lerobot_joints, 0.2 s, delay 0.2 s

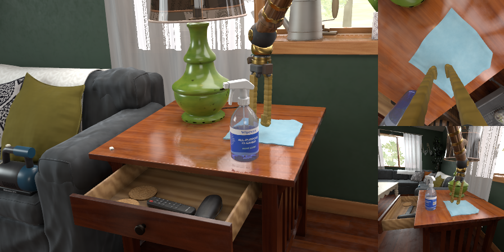R joints -40 50 83 5 49 -13, 764 660 685, -7 2 -100, 77 -63 -7, 29. Camera -645 274 1188, 85 41 -33, 41 -91 -7
{"j1.pos": -40.5, "j2.pos": 50.5, "j3.pos": 82.6, "j4.pos": 4.5, "j5.pos": 49.1, "j6.pos": -13.3, "grip.pos": 21}

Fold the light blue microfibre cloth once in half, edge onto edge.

{"j1.pos": -37.7, "j2.pos": 50.0, "j3.pos": 83.2, "j4.pos": 3.1, "j5.pos": 47.7, "j6.pos": 1.3, "grip.pos": 24}
